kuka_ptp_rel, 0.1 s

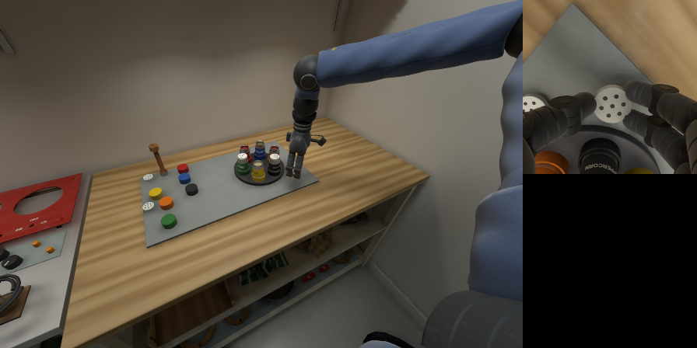R joints 125 49 -129 114 -71 15 9, 696 -349 930, 0 1 -100, -77 64 0, 25, tips 0 -24 175, 15 23 177, -15 24 177. Torso joints 607. Base. Camera 138 -33 1433, 73 -23 -64, -30 -95 0

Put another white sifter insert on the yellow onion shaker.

PTP_REL {A1 0.96, A2 -1.13, A3 0.79, A4 -0.57, A5 -0.75, A6 1.65, A7 0.47}
GRIP(10.3)
